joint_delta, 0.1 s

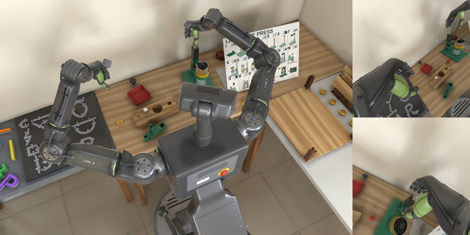R joints 99 47 -67 91 75 -87 47, 565 -220 310, 2 16 -99, 100 -4 2, 63, tips 15 8 124, 21 86 126, 4 87 125, -12 85 121, -28 87 109. L joints 103 56 -45 105 100 -103 44, 398 226 411, -6 -25 -97, -96 26 -1, 35, tips 16 -21 125, 21 -72 125, 5 -72 125, -13 -72 122, -27 -75 109. Torso joints 332. Base. Camera -429 274 1309, 52 -21 -83, -41 -91 -3

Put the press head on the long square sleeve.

R518466490576482452558490t500511499i500495500m500496500r500499500l500499500 L500499500499500500499501t500500500i500499500m500500500r500500500l500500500 B500500500
